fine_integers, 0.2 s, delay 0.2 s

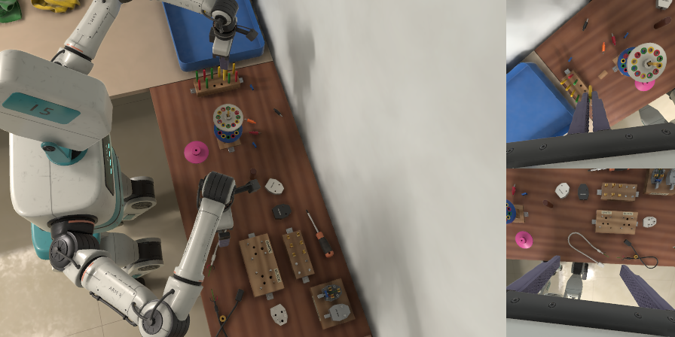R 410 -200 311, 0 0 -100, 0 -100 0, 128. L 514 327 236, 0 0 -100, -38 -93 0, 7. Base. Camera 366 -513 1514, 12 34 -93, 98 -19 6
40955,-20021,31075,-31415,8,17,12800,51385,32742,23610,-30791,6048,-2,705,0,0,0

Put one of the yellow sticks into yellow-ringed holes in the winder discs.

40959,-20002,31081,-31410,6,13,12800,51704,26656,26894,-31413,1086,-2,5,0,7,1
